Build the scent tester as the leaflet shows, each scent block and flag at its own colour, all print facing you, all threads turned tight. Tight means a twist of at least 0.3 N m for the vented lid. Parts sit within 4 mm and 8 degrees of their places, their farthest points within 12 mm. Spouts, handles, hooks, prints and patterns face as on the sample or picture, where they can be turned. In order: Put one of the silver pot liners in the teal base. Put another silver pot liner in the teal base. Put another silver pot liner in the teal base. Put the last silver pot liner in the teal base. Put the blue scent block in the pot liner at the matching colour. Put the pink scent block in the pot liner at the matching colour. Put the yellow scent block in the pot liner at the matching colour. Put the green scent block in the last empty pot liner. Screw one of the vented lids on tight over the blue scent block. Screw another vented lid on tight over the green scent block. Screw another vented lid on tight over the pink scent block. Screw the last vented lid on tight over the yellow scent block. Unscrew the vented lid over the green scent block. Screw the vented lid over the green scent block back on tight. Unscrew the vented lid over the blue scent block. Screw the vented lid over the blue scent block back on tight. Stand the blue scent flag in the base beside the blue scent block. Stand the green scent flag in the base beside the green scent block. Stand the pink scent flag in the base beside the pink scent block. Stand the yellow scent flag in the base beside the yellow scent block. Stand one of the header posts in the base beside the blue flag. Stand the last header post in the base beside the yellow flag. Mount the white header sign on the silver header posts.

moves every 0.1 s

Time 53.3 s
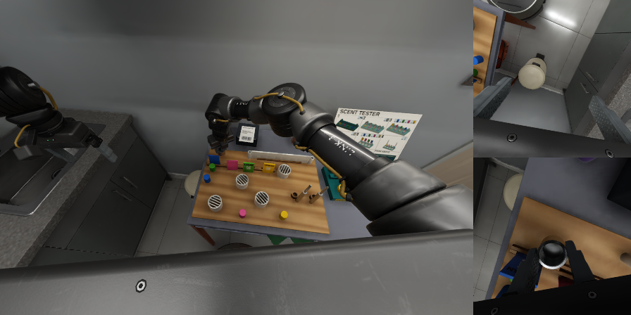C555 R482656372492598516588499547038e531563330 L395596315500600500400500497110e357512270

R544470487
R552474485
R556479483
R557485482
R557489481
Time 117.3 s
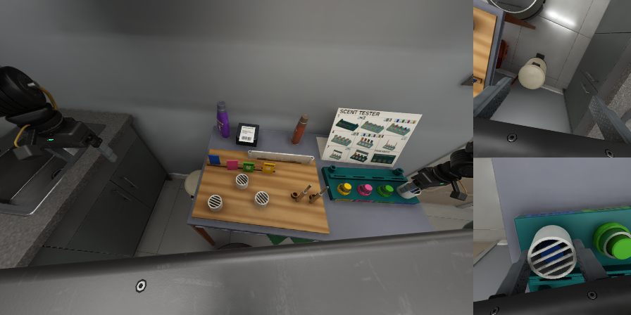C555 R690662320500600500400500502057e648571283 L395596315500600500400500497110e357512271

R500503500501565501500
R500503500501565500500
R500503500501565501500
R500503500501564501500
R500503500501564500500
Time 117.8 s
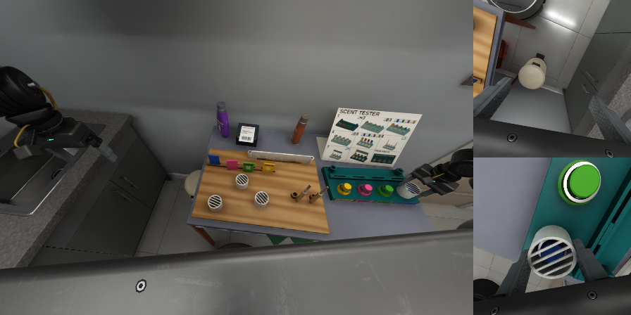C555 R689662320500600499458501591057e646574284 L395596315500600500400500497110e357512270

R500503501501565500500
R500503500501551500500
R500503500501528500500
hold
hold
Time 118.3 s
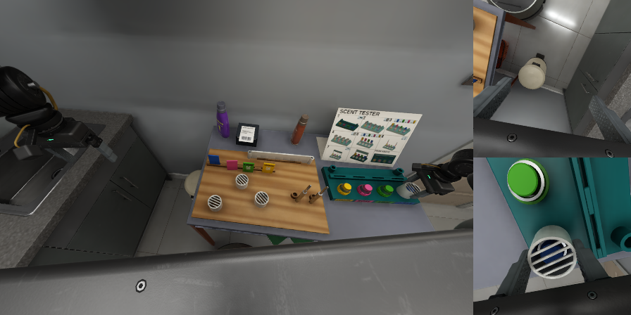C555 R689662320500600499515501599057e646575284 L395596315500600500400500497110e357512270

hold
R500503500501500500514
hold
hold
hold
hold
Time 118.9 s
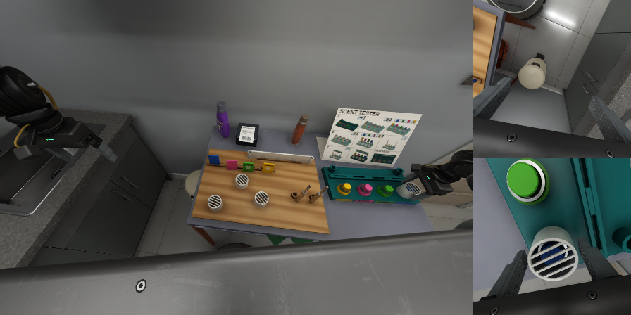C555 R689663320500600500515500599071e646575283 L395596315500600500400500497110e357512270

hold
R500499500500487500500
R500499500500463500500
R500499500500444500500
R500500500500437500500
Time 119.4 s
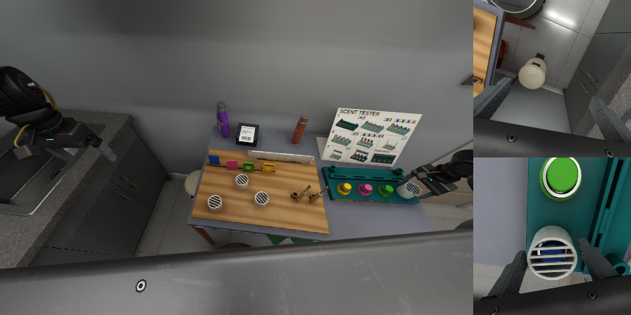C555 R689663320500600500461500592071e646574284 L395596315500600500400500497110e357512270

R500500500500437500500
R500500500500437500500
R500500500500436500500e504492494
R500499500500436500500
R499500498500437500500
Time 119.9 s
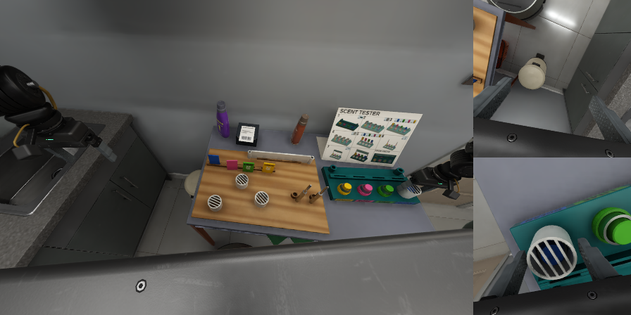C555 R689662320500600500400500505071e647571283 L395596315500600500400500497110e357512270

R500499500500437499500
R500500499500436499500
R500500501500436500500
R500500500500437500500
R500499501500436500500
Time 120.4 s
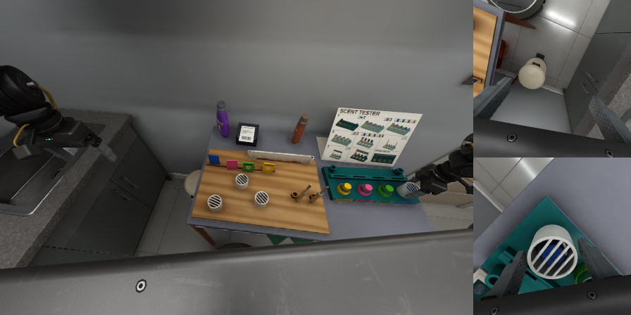C555 R689662320500600500452500412071e649568281 L395596315500600500400500497110e357512270

R500499499500437500500
R501499500500436500500
R501500499500436499500
R500500500501436500500
R500500500500449500460
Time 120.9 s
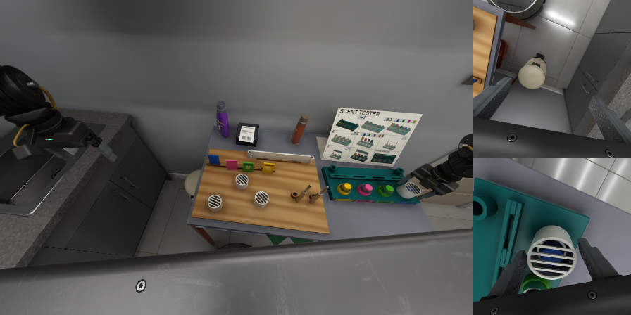C555 R689662320500600500557500418071e650565281 L395596315500600500400500497110e357512270

R500499500500473500460
R499500501500492500460
R500500500500500500490
R500500500500514500490
R500501500500537500490
